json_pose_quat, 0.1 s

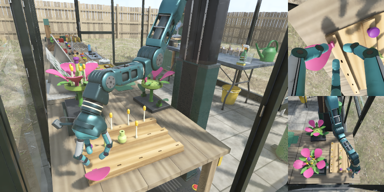R 575 205 96, 0 -1 -100, -86 -52 0, 37, tips 0 -27 153, 23 13 153, -24 14 153. Base. Camera 697 649 509, -53 -74 -41, -83 56 4
{"arm": {"position": [0.575, 0.205, 0.096], "rotation": [0.003, 0.871, -0.491, 0.002], "gripper": 0.037, "thumb": [0.000, -0.027, 0.153], "index": [0.023, 0.013, 0.153], "middle": [-0.024, 0.014, 0.153]}, "base": [0.000, 0.000, 0.000]}

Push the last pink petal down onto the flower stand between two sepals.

{"arm": {"position": [0.576, 0.205, 0.065], "rotation": [0.001, 0.869, -0.496, 0.001], "gripper": 0.038, "middle": [-0.023, 0.014, 0.153]}}
